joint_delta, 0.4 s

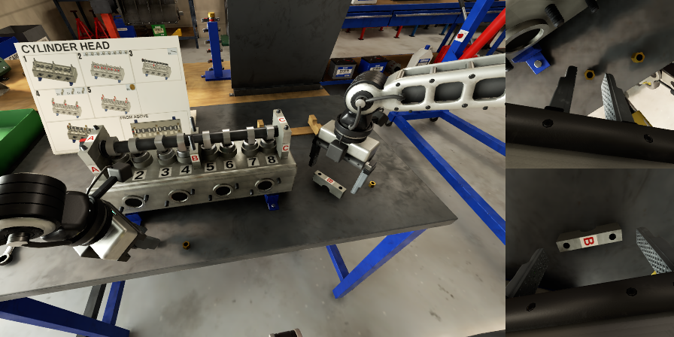R joints 109 53 -125 105 -84 69 104, 431 -264 53, 0 0 -100, -84 -55 0, 110. L joints 104 60 -125 137 -115 53 38, 342 167 38, 24 -24 -94, -71 -71 0, 32. Torso joints 379. Base. Head -9 46. Camera 120 -13 433, 68 -11 -72, -16 -99 0

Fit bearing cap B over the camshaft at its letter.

R491500506499493499506500 B500500500
